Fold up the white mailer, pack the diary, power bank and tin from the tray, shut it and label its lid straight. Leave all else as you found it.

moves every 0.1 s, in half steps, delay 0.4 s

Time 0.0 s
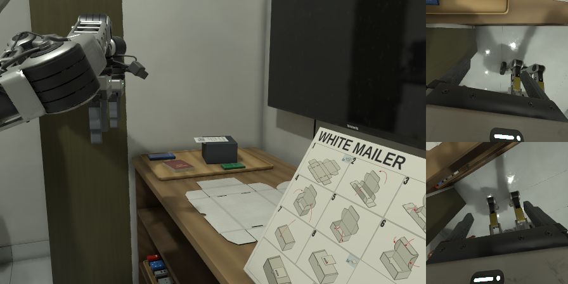C513 R439547472500600500512500401110e444510402 L429556560500600500513500401110e360504581

hold
R500494500 L500496500
R500482500e500482500 L500482500e500482500
R500466500e500466500 L500466500e500464500
R500454500e500456500 L500454500e500456500
R500448500e499454502 L500448500e500454497
R500454500e499456502 L500454500e501458498
R500462500e500460500 L500460500e500462500
R500464500e500462500 L500464500e500462500
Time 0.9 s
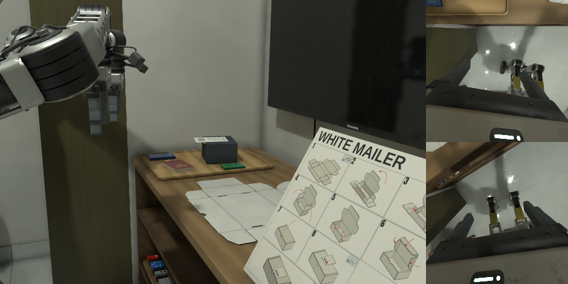C513 R439540472500600500512500401110e444504402 L429549560500600500513500401110e359497580

R500464500e500462500 L500464500e500462500
R500472500e501466498 L500472500e500466503
R500486500e503480500 L500486500e500478503
hold
hold
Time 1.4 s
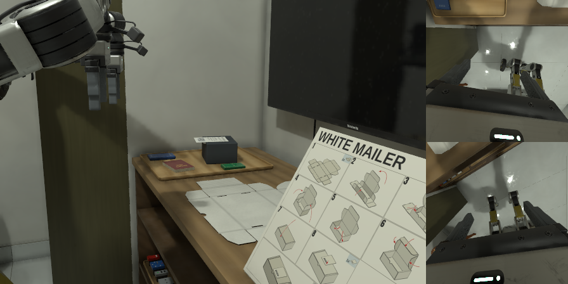C513 R439528472500600500512500401110e444492402 L429538560500600500513500401110e359486580

hold
hold
R501506474501510516496e497498466 L504496488492502494497
R502512445504520532489e499512433 L507494476482502487492
R502516425507530545500e501538410 L514490463474502481500
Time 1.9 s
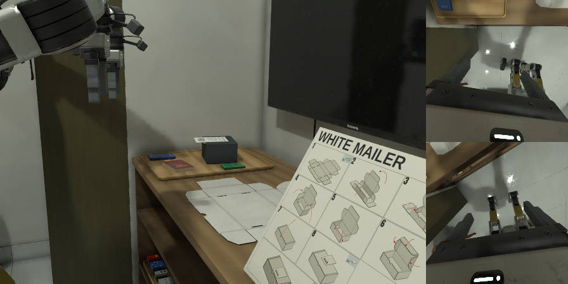C513 R439527472500600500512500401110e444490402 L429536560500600500513500401110e360484581

R498518420510536554482e497554402 L515488454468504480494
R495512425511538557500e490564404 L516484450463504476500
R489506436512540555487e481562410 L516476447461504475493
R487502449515542555500e472552416 L514470449461504475500
R487496459516542553494 L512464449461502475493
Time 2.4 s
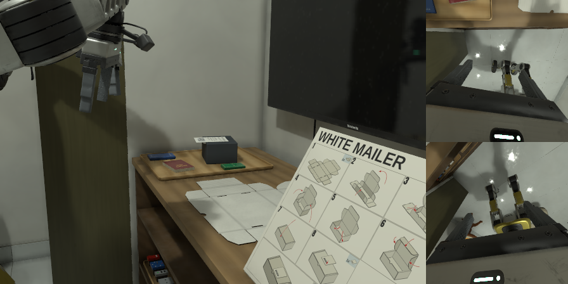C513 R439530457470595509490506401098e444497383 L431534553512597481509480402096e356492584

R490490469514542552500 L509458450460502476500
R493486475513544551493 L506452450459504478492
R498484479513546551500 L502446450458506480500
R504482483513546551493 L498442447458506483492
R511480488510544551500 L496440448459508485500
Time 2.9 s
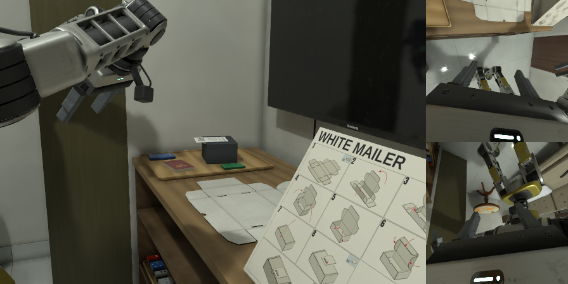C513 R436530443436566541449504414079e436512361 L435525538533578447497445417082e356516588

R514478490509542553494 L493438448462510488491
R520478492509542553500 L489438450464512492500e504502501
R527480493508542555493e454506465 L487440449466514496491e503490502
R533482492506540556500 L484444450470514498500e512488501
R537486492504540557494 L483446448474516501490e523494502
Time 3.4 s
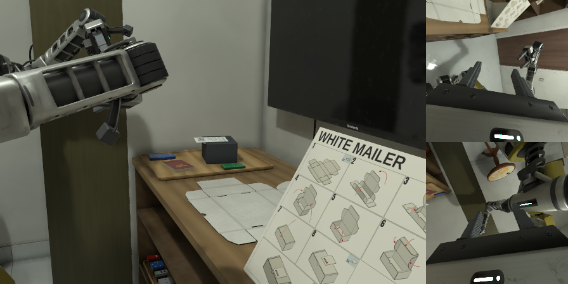C513 R438525439439527574421478443059e423520346 L434509524539546420482419444057e360528587

R540490492503538558500 L480450446478520506500e546500498
R544492490504536560493 L479452443480520510489e567516492
R547496489504534560500 L479460440485520514500e579518485
R550502489506532561494 L479470436493520517488
R548506488505530562500 L483480434501518523500
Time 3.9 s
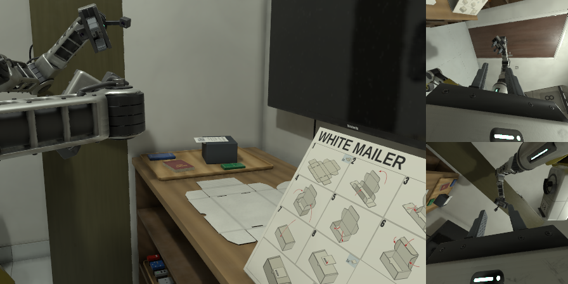C513 R447520437466496594428437471046e411521338 L429494510525523406476407471038e365526587

R549512486505528562493 L490494431507516527491
R549516486505528562500 L498512434515512528500
R549522486506528563494 L506528440519506528495
R547526487508526565500 L514540449523500526500
R545532485509526563493 L520552458525496523500
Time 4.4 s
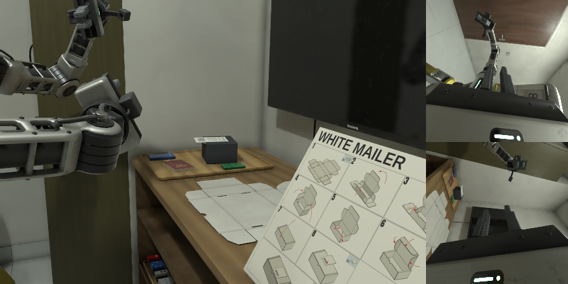C513 R461521434503482598469406484026e404521335 L425487492504522403491403478002e388527582

R542536486507524562500 L523560467528494520500
R539542484508524565495 L525564476527494517500
R535546486509526563500 L526568481528492513500
R532550486509526563494 L525570489529492511500
R528552485509524563500 L525570496527494510500
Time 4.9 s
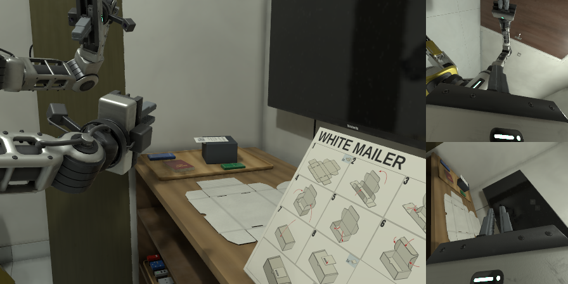C513 R474529430537488592525406478013e400521333 L429499478496544410513411456000e403522575

R522556486509526563500 L524570500527494507500
R517560487509526563500 L522572503528494505500
R510562485509526563500 L520572507528494503500e511494491
R506564485506530563500 L520572510528496503500e510496493
R499566487505530562500 L520572514529498501500
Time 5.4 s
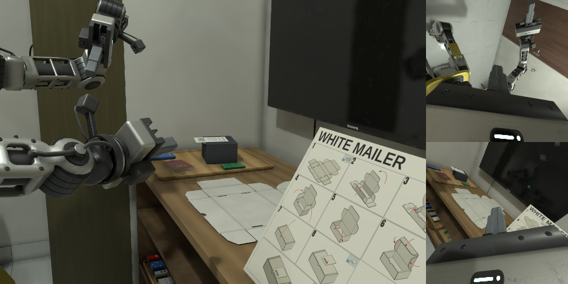C513 R482543426559511580567438458000e399521333 L436518475495565424525427436000e408521570

R492568487503530561500 L517572517527500500500
R487566483500532562500 L516570519528500498500
R480564480496532561500 L514570522530502499500
R474560479494534560500 L513570524530502497500
R467554474490534559500 L513570527530504497500
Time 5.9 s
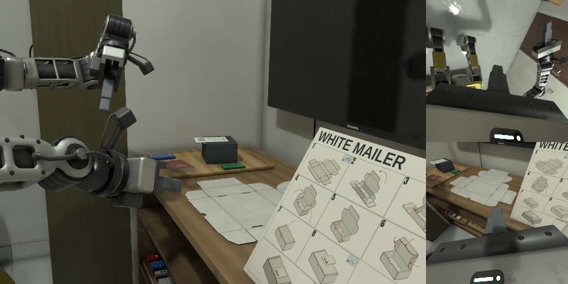C513 R483561422563544564575487435000e402521334 L441539478495583444529447420000e412521568

R460548469485534558500 L512570528530506497500
R455538463478534558500 L511568530531508495500
R450526460472532556500 L510566531532512493500
R449508451467528553500 L510562531532512493500e512498487
R451492445464526550500 L509558529528512495500
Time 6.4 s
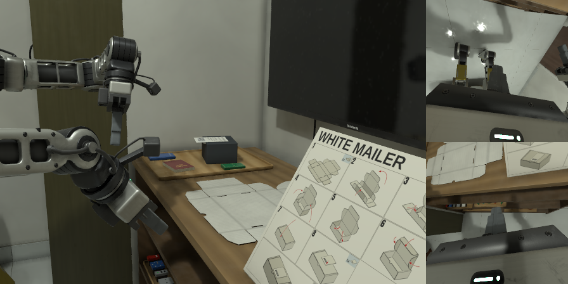C513 R475577415545580541547518414000e407521336 L445558485496595469525471408000e415523564

R457482450468520541500 L505544523522508496500
R468480462473514530500 L503530517517506497500
R484488478486506517500 L503514507
hold
R501500498499500502500
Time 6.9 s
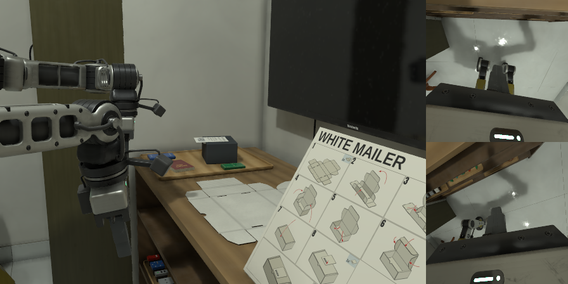C513 R461578402507599507516506401000e415519340 L447575493499600496514497401000e418524561

R500500500 L500500500
hold
B501500501
B507500509
B518500524
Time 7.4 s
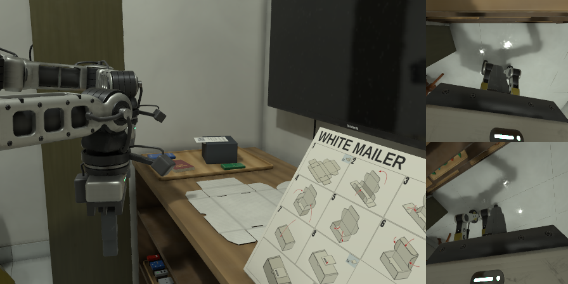C513 R459577399500600500512500401000e416518341 L448577494500600500513500401000e418524560

R503502502 L500502503 B530501540
B540502553
R503500503 L500502503500500500500 B547503562
L501500501 B550503566
B549503564
B545502559
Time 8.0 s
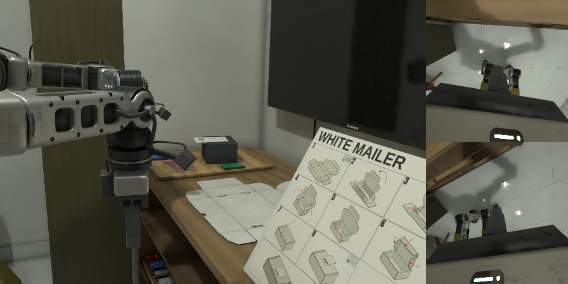C513 R473577410500600500521500402000e441518351 L453576504500600500522500402000e418524569

B537502549
B526501535
B514501519
hold
R498500497 L501500497
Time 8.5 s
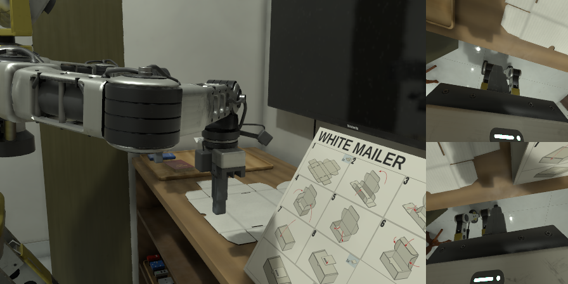C513 R507577447499600500544500410000e488518380 L465577532500600500544500410000e415524586

R498500497 L501500497
hold
hold
hold
E491500
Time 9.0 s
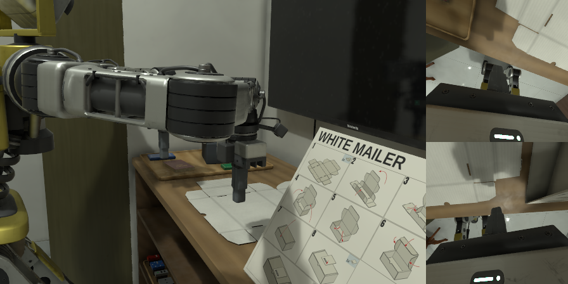C513 R512577455500600500548500412000e493518385 L466576538500600500548500413000e414524589

E468500
E440499
E423499
E426499
E450500
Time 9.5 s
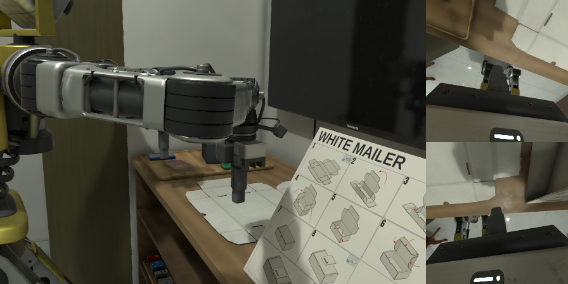C513 R512577455500600500548500412000e493518385 L466577538500600500548500413000e414524589

hold
hold
hold
hold
hold
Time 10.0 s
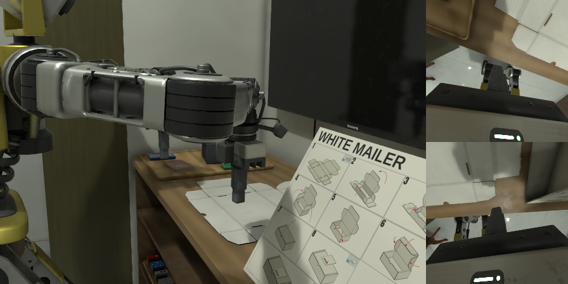C513 R512577455500600500548500412000e493518385 L466577538500600500549500413000e414524589

hold
R506500499500504500500 L515516503513500495500
R510500500500506500500 L533532509525504486500
R514500498500510500500 L545532523520512472500
R514498498500512500500 L549520538506518467500
R514498498500512500500 L549494535488520489500
R514500498500510500500 L546470521475516514500
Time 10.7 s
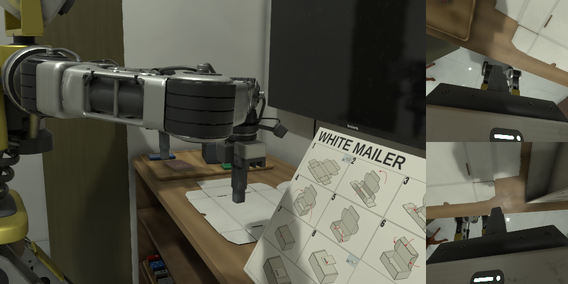C513 R513577454500600500547500411000e493518385 L468579539503600507548504412000e417525587

R511500498500508500500 L537468500481508526500
R506500499498506499500 L524478483495504524500
R504500498 L514488483501502516500
R503500500500502500500 L506494492501500508500
hold
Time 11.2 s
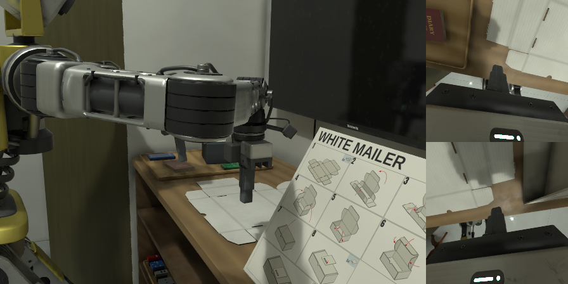C513 R516576454499600500537500407000e494518385 L481579546511599500536496407000e418524587

hold
hold
hold
hold
R498500499
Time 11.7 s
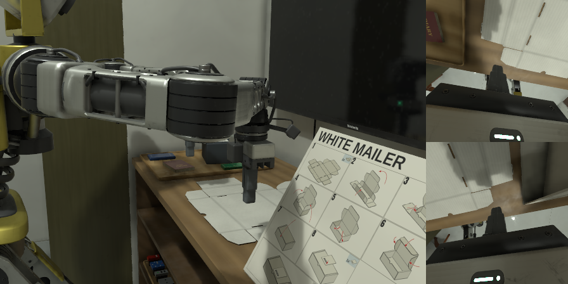C513 R517576454500600500535500406000e494518386 L484576543500600500535500406000e423523583

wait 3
R500524500 L502526501
R502552501 L502552501e503518495
R505576503 L504576501e502526494
R506586502 L504586501
R504578501501500498500 L504578501
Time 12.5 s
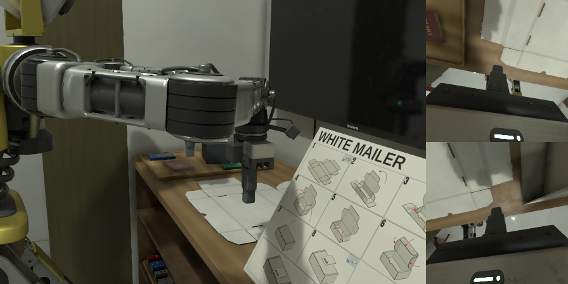C513 R517578454500600500535500406000e494519386 L484578543500600500535499406000e423524583

R502560501 L504560501
R500542503 L503542500
R499526504 L500526497
R498512506 L502512494
R497504508 L503504492
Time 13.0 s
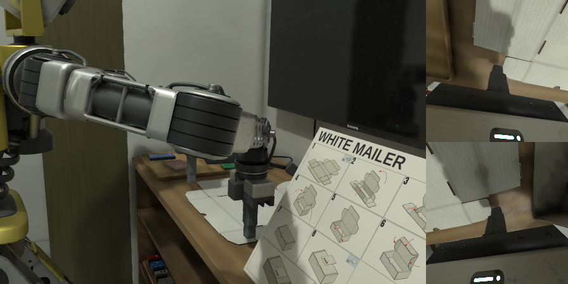C513 R518599454500600500535500406000e495525388 L485599543500600500535500406000e424533580

L503502492
R497504508 L501502496500500500500
hold
hold
R496504509 L501502496
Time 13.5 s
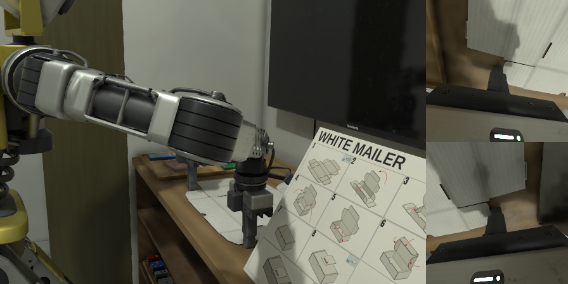C513 R518602455501600499535499406000e495527390 L486602542500600500535500406000e425535579

R492502511 L500502493
R484502506 L489502487
R474502499502498501500 L473502483499498502500
R463502493500494503500 L451502475497494500500
R459502493500490503500 L441502470497492500500
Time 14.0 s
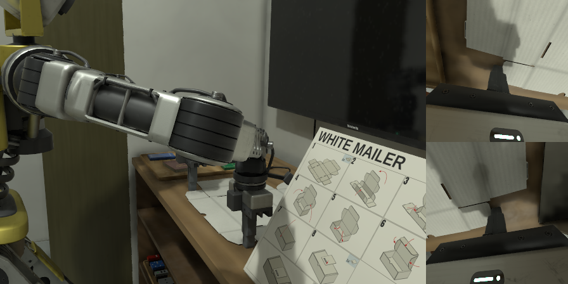C513 R518602456501600499535499406000e496527390 L486602542500600500535500406000e425535579

R470502498500486503500 L441502470497490500500e478500516
R483502503502486504500e500494497 L449502471497488500500
R494502505503488502500 L465502477497490500500
R497500508502490501500 L480502483497492500500
R499490509 L493502490
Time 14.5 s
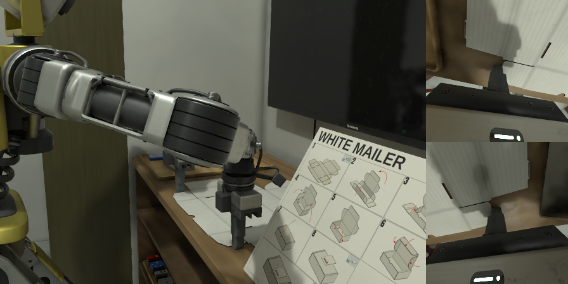C513 R511602453501600499541499409000e494527387 L474602537501600501541501409000e419535583

R497476510
R492466514
R489466519
R485466528 L496502495
R478468541505498503500 L497502498
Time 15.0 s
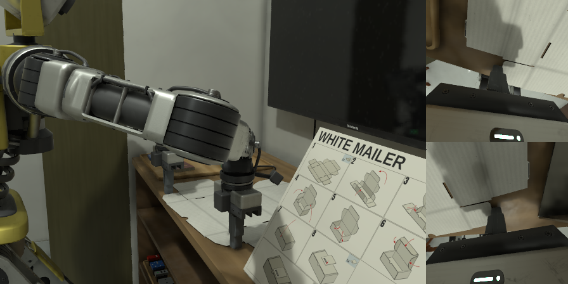C513 R511599454501600499546499411000e494525387 L469602535501600501547501412000e417535584

R467480560511498505500
R459494574517498510500
R453514582527498517500 L504502491
R464516568532500518500e503512510
R470526552534500517500
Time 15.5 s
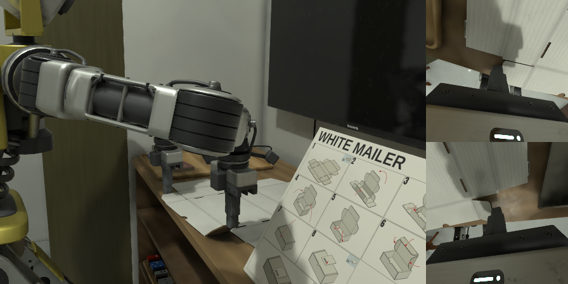C513 R508590460501600500546500411000e496523390 L468602536500600502547501412000e417535585

R481536540533500516500
R488540523523502512500
R495534511513500507500
R497520505 L502502494500500500500
R498516503502500501500 L503500492
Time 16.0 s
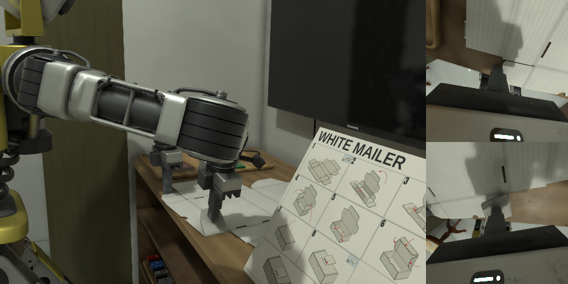C513 R498596478485595528545531416000e497529393 L468602535500600500547500412000e417535585

L504488491
L504476491
L508468486
L508466481
L515466472
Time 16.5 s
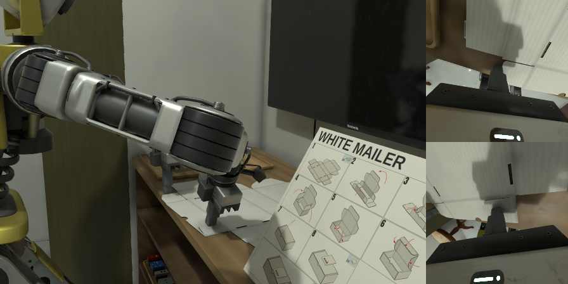C513 R498599479483593534544538418000e496530392 L468601535500600501547501412000e418535584

L522468459496500499500
L531480439489500495500
L540496423481502492500
L540514423475502487500
L537514435468500482500
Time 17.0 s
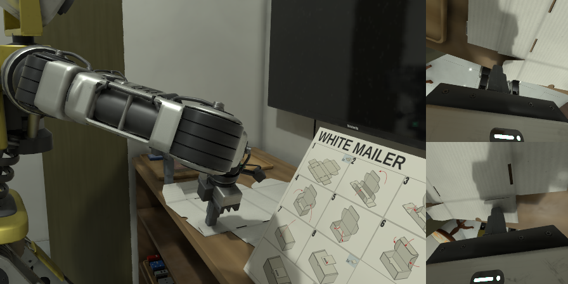C513 R498599479483593533544537418000e496530392 L470591531499600502547502412000e422531582

L529526449466500483500
L522536462467500484500
L515538476478500487500
L508530489487500493500e487518501
L503518495
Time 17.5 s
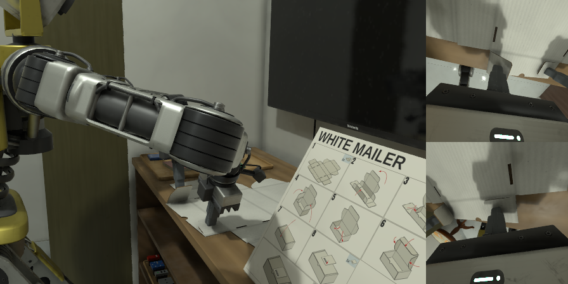C513 R498599479483593534543538418000e496531392 L480594513511597478545475414000e424539578

R498512499497500500500 L502506501
R502494494492500497500 L497492508508500503500
R507474483483500493500 L492474519516500509500
R516458467475500487500 L484460533525500513500
R524456456468500482500 L476458544533500516500
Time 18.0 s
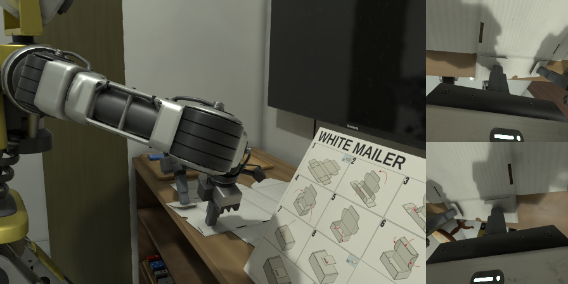C513 R498599479483593533543538418000e496530392 L482599509517593467543462418000e421544578

R530462445464500482500 L470464555536500518500
R537468441466500483500 L472468563533500519500
R558478450478500489500 L491476575521500512500
R580488467 L517488586
R593496493 L547498583e492482511
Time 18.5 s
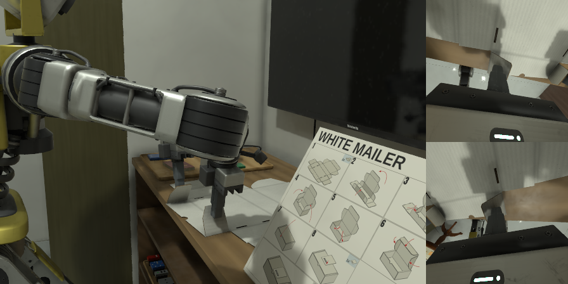C513 R503590469495599510546511412000e498525393 L477590519506599490546489412000e426534578

R599502517e520498541 L568502573
R599506529e525496557 L579506564
R598508535 L582508561
R596508537 L585508560
R592508536 L583508557
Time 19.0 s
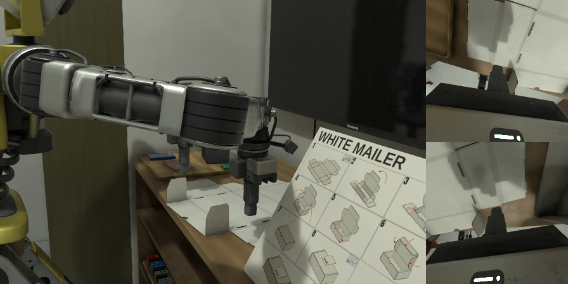C513 R525587463499600500547500412000e500522397 L484587541500600499547499412000e424528581

R573508528 L565506544
R552506520 L545504530
R531502512 L527502517
R514502508 L514502508
hold
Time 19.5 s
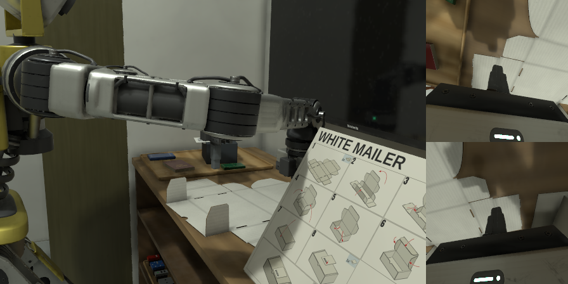C513 R549589472499600500547501412000e505524417 L505589556499600499547499412000e435528571

hold
L500500500
hold
R500504500 L500504500
R502520501 L500520500
R500538503 L500540500
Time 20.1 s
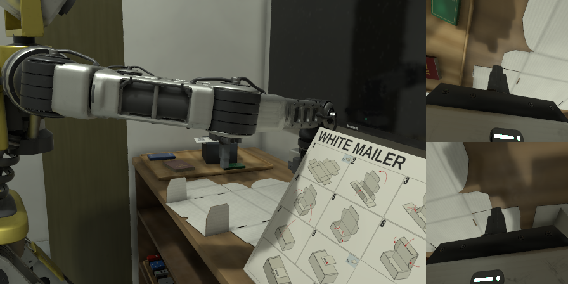C513 R553589474499600500547500412000e506525421 L509589559500600499547499412000e438528567

R499548504 L500548500
R501546506501498498500 L499546502
R499536504 L502536501
R498524503 L501524498
R497512505 L502512494
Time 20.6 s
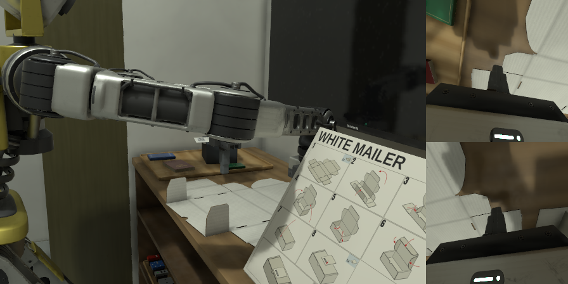C513 R554596475499600500547500412000e505528423 L509596559500600499547499412000e438532566

R497504508 L503504492
R495504511e503494510 L507502490500498500500
R495500511 L506502492
R496490509 L505502493
R496476509
